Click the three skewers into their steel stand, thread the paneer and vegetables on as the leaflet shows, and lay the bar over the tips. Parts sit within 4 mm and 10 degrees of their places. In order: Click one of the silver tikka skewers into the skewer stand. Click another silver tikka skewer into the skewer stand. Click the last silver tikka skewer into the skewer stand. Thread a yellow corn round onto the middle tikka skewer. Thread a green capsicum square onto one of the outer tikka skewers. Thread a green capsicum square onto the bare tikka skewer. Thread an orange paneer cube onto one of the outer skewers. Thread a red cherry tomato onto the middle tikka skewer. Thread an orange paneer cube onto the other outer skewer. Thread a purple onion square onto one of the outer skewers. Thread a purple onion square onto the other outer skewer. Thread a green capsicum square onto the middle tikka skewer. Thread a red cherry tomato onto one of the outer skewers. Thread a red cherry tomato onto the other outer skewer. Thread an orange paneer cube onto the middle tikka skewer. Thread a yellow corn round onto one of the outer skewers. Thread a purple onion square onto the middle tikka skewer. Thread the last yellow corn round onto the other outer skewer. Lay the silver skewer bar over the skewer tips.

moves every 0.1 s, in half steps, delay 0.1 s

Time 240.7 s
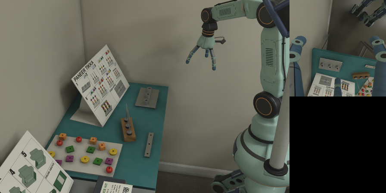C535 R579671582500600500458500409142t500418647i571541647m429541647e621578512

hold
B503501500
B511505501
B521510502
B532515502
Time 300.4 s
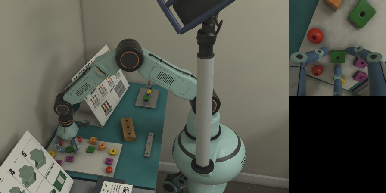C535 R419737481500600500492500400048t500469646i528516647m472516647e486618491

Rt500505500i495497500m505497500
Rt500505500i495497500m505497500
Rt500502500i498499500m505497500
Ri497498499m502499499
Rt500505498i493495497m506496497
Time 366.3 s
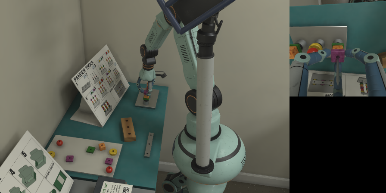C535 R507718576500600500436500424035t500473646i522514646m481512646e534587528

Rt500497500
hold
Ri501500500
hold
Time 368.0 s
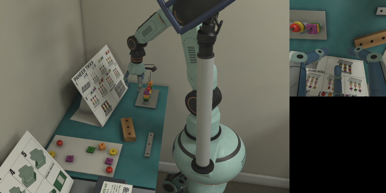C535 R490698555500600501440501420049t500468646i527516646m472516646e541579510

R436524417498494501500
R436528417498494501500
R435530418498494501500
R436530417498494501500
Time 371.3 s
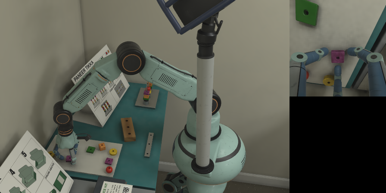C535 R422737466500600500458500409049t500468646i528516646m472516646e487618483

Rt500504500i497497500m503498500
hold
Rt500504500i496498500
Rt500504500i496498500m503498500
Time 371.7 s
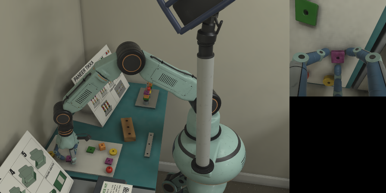C535 R422737466500600500458500409042t500472646i525514646m474515646e487618483

Rt500504500i496498500
Rt500504500i496498500m503498500
Rt500499500i501500500m503498500
Ri501500500m503498501
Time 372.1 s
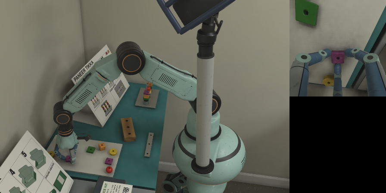C535 R422737466500600500458500409036t500475647i522514647m477513646e487618483

Rm503498501
Rm504498500
Rm505497500
Rm505497500
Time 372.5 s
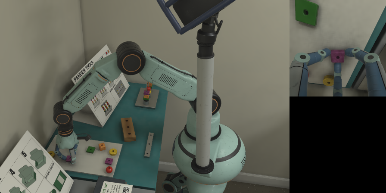C535 R422737466500600500458500409035t500473646i523514647m481511647e487618483

R500498500m505497500
Rm505497500
Rm505497500
Rm505497500
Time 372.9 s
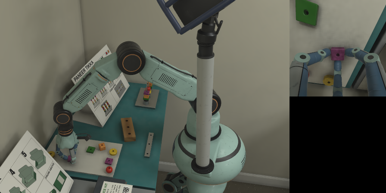C535 R422737466500600500458500409031t500473646i523514647m486508647e487617483

Rm505497499
Rm506497499
Rm505497499
Rm505497500
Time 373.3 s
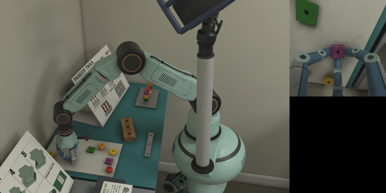C535 R422737466500600500458500409026t500473646i523514647m492505647e487617483

Ri498499499m501499499
Rt500504499i494496498m504498497
Rt500506498i492495497m506497496
Rt500503499i496497499m499501499
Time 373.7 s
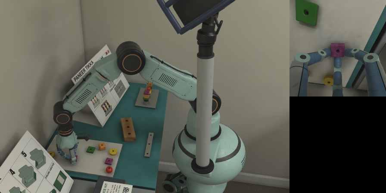C535 R422737466500600500458500409022t500474646i521513646m495503645e487617483

R500498500t500497500i502501500m486508501
Rt500494501i506503501m478513502
Rt500494501i507503501m480512502
hold
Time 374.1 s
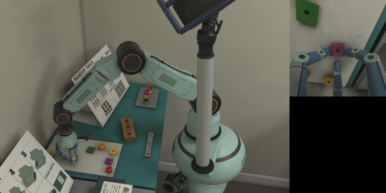C535 R422736466500600500458500409037t500470647i524514646m481511647e487617483

Rt500498500m494503500
Ri501501500
hold
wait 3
R500484500
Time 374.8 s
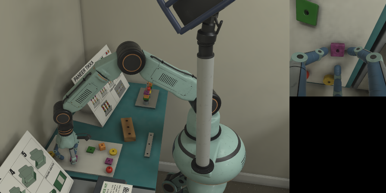C535 R422736466500600500458500409049t500468647i528516647m472516647e487617483

R500468500
R500462500
R497464499
R497478499
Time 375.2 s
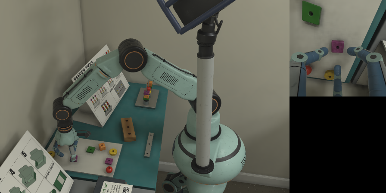C535 R422731466500600500458500409049t500468647i528516647m472516647e489614484

hold
hold
R515502502500504500500
R528504504500506500500
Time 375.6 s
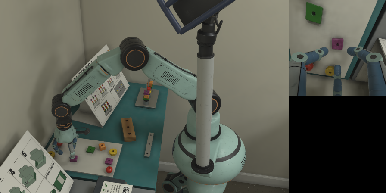C535 R422728466500600500458500409049t500468647i528516647m472516647e490613484

R525512503500506500500
R513522501500506500500
R506532501
R500534500
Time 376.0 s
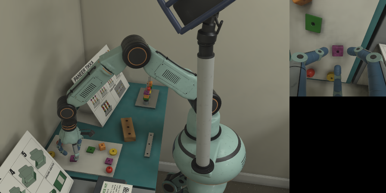C535 R427731467500600500454500411049t500468647i528516647m472516647e491612484

R500526500
R500514500
R500506500
hold
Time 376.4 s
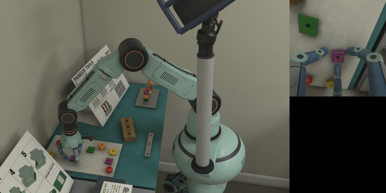C535 R427736467500600500453500412049t500468647i528516647m472516647e489614484

Rt500505500i495497500m505497500
hold
Rt500505500i495497500m505497500
Rt500505500i495497500m505497500
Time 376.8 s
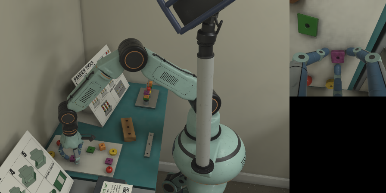C535 R427737467500600500453500412042t500471647i525514647m475514647e489615484

Rt500505500i495497500m505497500
Rt500501500i499499500m505497500
Rt500502499i497498499m503499499
Rt500506498i492495497m507497497
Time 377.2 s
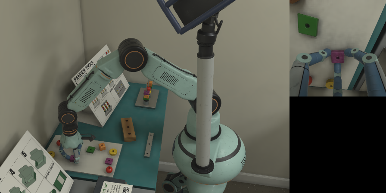C535 R427737467500600500453500412034t500474647i522513648m479512648e489615484

Rt500510497i488493495m510495495
Rt500508497i490494495m508496496
Ri491494496
Rm507496497
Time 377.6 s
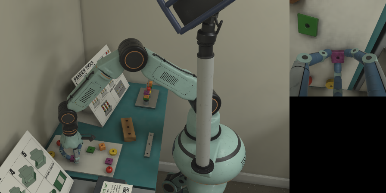C535 R427737467500600500453500412032t500476647i521513647m480511647e489615484

R500498500t500506498
R500494500
R500490500
R501486502
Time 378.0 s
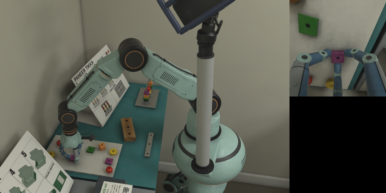C535 R427736467500600500453500412032t500475647i521513647m480511646e489614484

R507476512
R517468527
R532466551500502500500
R542464570500504500500
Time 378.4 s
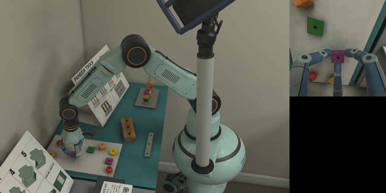C535 R428731470500600500453500412032t500475647i521512647m480511646e492610486

R548464581500504500500
R552464586502504499500t500508497i491493496m508495497
R553468587502504499500t500509497i489492495m509494496
R554470586501504497500t500509496i488491494m510494495
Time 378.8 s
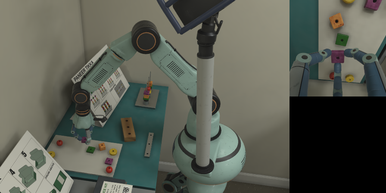C535 R439723487499600500451499413032t500475647i521512647m480511646e502599494

R555470588501504497500
R554472589502504499500
R553474587502504499500m509495496
R553474587502504499500
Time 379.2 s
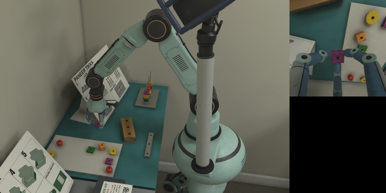C535 R451717506499600500448499414031t500475646i521512647m481511646e512591503

R554474589502504499500
R554476589502504499500
R554476589502504499500
R554476589501504497500
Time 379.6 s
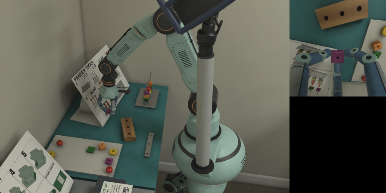C535 R463711526499600500446499416031t500475646i521512647m481511646e522586508

R554478589501504497500
R555478591502504499500
R554478589502504499500
R554480589502504499500
